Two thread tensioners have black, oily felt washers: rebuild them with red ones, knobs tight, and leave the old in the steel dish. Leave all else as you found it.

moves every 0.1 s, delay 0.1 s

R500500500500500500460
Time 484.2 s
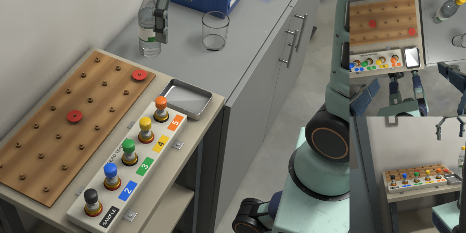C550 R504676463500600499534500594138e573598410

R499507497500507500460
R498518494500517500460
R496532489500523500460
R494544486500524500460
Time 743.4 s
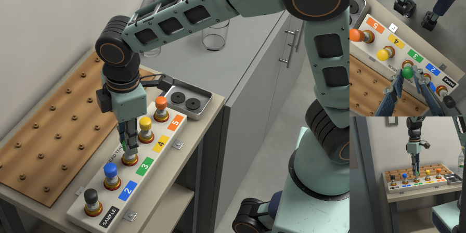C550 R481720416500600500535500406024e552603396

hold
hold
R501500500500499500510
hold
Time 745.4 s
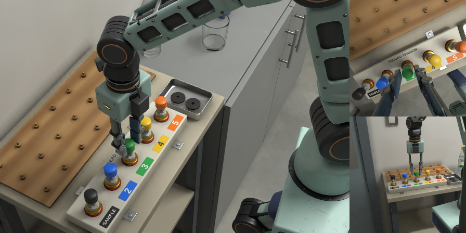C550 R481720416500600500553500585034e554602403

R500500500500444500500
R500500500500444500500
R500500500501445500500e500500501
R500500500501444500500
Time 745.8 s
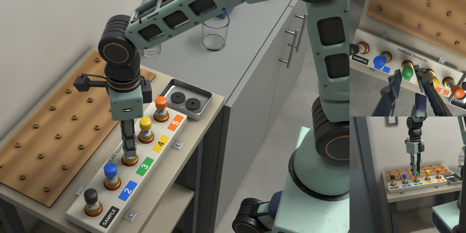C550 R481720416500600500472500596034e554602405

R500500500501443499500
R500500501500445499500
R500500500500444500500
R500500500500444500500
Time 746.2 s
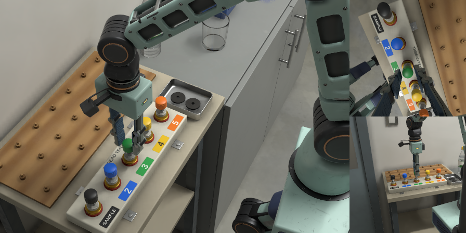C550 R481720416500600500410500544034e554602406

R500500500501444500500
R500500500501444500500
R500500499500444500500
R500500500500445500500
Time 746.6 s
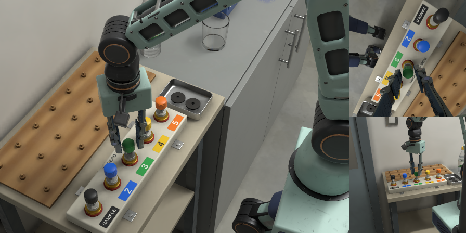C550 R481720416500600500407500462034e555602408

R500500500500447500500
R500500500500465500500
R500500500500483500500
hold
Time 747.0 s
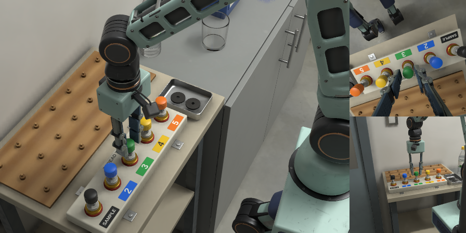C550 R481720416500600500448500415034e555602410

hold
hold
R500500500500500500484
hold
hold
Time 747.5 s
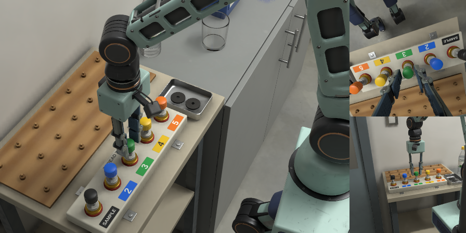C550 R481720416500600500450500413033e555602411

hold
hold
hold
R500500501500512500500
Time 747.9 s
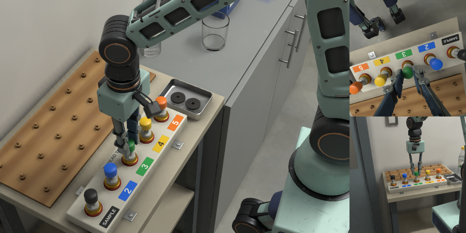C550 R481720415500600500450499413024e555602411

R500500501500533500500
R500500501500547500500
R500500501500552500500
R501500501500553500500
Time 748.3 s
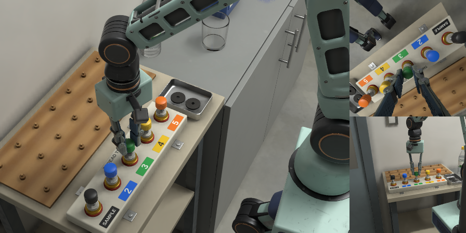C550 R481720415500600500420500440024e555602410

R501500501500553500500
R501500501499553500500
R501500501499553500500
R501500501500553500500
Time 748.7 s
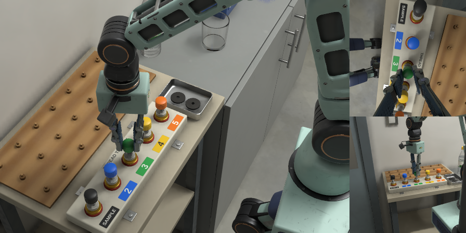C550 R481720415500600500401500514024e554602408

R501500501500553500500
R501500501500554500500
R501500501500553500500
R501500501500553501500
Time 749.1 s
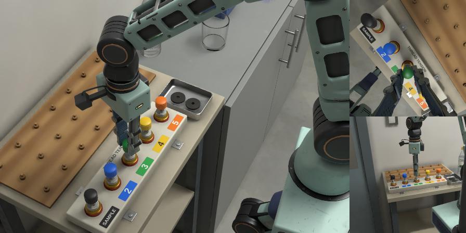C550 R481720415500600500441500580024e554602406

R501500501500553501500
R501500501499553500500
R501500500499553500500e499500492
R501500500500552500500
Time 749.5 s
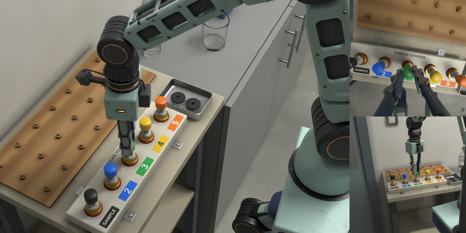C550 R481720416500600500515500599024e554602404

R501500500500552500500
R501500500499554501500
R501500500499553501500
R501500500499552501500
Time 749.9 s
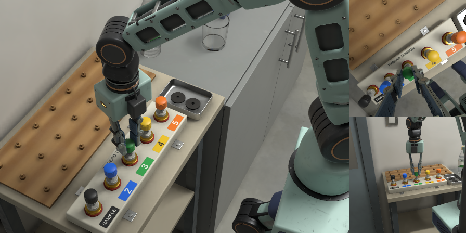C550 R481720416500600500581500559024e553602401

R501500500500552500500
R501500500500552500500
R501500500499553501500
R501500500499552501500
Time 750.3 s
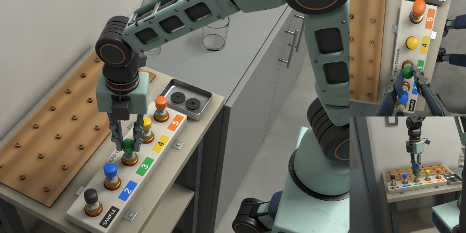C550 R481720416500600500599500485024e553603399

R501500500500552500500
R501500500500553500500
R501500500500552500500
R501500500500540500500
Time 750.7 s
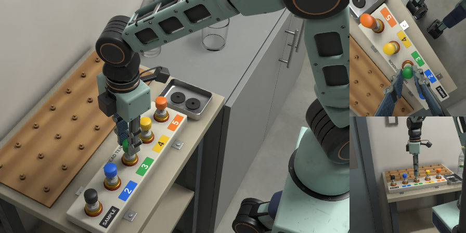C550 R481720416500600500559500419024e553603397

R501500500500519500500
R500500500500505500500
hold
hold
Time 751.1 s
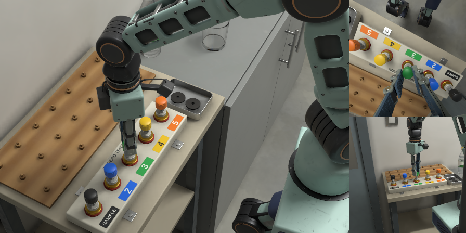C550 R481720416500600500525500403024e552603395

R500500500500499500510
hold
R500500500500500500500
R500500500
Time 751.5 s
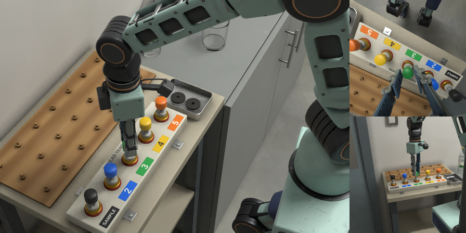C550 R481720416500600500526500403035e552603395

R500500500500488500500
R500500500500465500500
R500500500500449500500
R500500500501445500500
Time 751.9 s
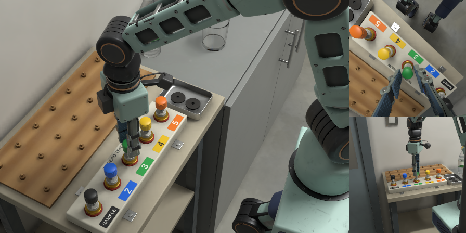C550 R481720416500600500556500417034e553603396

R500500500501444500500
R500500500500445500500
R500500500500444500500
R500499501501444500500
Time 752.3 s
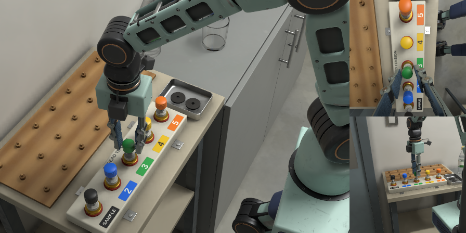C550 R481720416500600500599500486034e553602399

R500499500501445499500
R500500500500444499500
R500501500500444500500
R500500500500444500500
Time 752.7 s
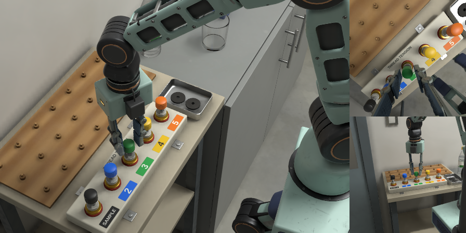C550 R481720416500600500576500565034e554602402

R500500500500444500500
R499500500500444500500
R500500500501445500500
R500500500501444500500
